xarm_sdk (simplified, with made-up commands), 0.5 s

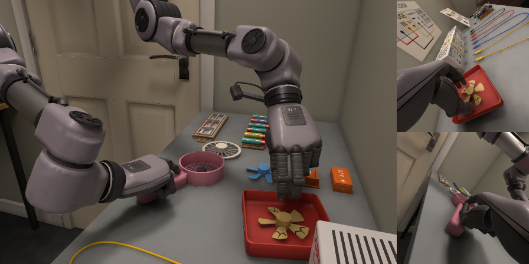R 424 6 8, -3 45 -89, 2 89 45, 0, tips 32 79 91, 26 110 121, 5 41 64, -11 38 58, -27 36 54. L 623 118 70, 9 -2 -100, -69 72 -8, 44, tips 15 -17 124, 23 -76 125, 5 -76 125, -11 -40 62, -27 -39 55. Base. Camera 807 -284 343, -64 67 -38, 73 69 0
right.set_servo_cartesian([424.0, 6.4, 7.5, 153.4, -2.2, 179.9])
right.set_gripper_position(0)
right.move_thumb(32.4, 79.4, 91.4)
right.move_index(26.5, 110.3, 121.2)
right.move_middle(5.0, 40.6, 63.7)
right.move_ring(-11.3, 37.9, 58.3)
right.move_little(-26.9, 36.4, 54.0)
left.set_servo_cartesian([623.0, 117.5, 69.7, -175.6, 2.6, -136.1])
left.set_gripper_position(387)
left.move_thumb(15.2, -16.9, 124.3)
left.move_index(23.1, -75.7, 125.5)
left.move_middle(5.0, -75.5, 125.1)
left.move_ring(-11.4, -40.0, 62.3)
left.move_little(-27.4, -39.0, 54.6)
base.move(0.0, 0.0, 0.0)

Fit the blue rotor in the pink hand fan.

right.set_servo_cartesian([422.5, 5.4, -0.5, 153.8, -1.9, 179.8])
right.move_thumb(32.3, 68.9, 102.8)
right.move_index(26.9, 109.4, 121.4)
right.move_middle(5.0, 40.6, 63.6)
right.move_ring(-11.1, 38.0, 58.2)
right.move_little(-26.6, 36.4, 53.9)
left.set_servo_cartesian([543.1, 209.1, 71.4, -179.3, 0.7, -155.4])
left.set_gripper_position(430)
left.move_thumb(15.3, -14.4, 124.3)
left.move_index(23.4, -78.2, 125.7)
left.move_middle(5.0, -77.8, 125.1)
left.move_ring(-11.4, -40.1, 65.7)
left.move_little(-27.4, -37.8, 59.3)
base.move(-0.1, -0.2, 0.0)
